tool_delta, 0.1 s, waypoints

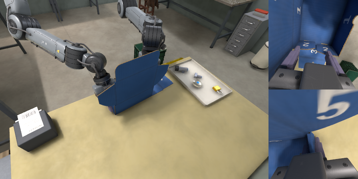R -74 529 342, 28 86 -43, -84 0 -55, 14. L 79 471 482, 0 100 -2, -55 2 84, 78. Base. Camera 555, 3 76 65, 100 -4 0

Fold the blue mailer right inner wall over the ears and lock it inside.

R496498499500503499504 L499507514496500499501 B499500500
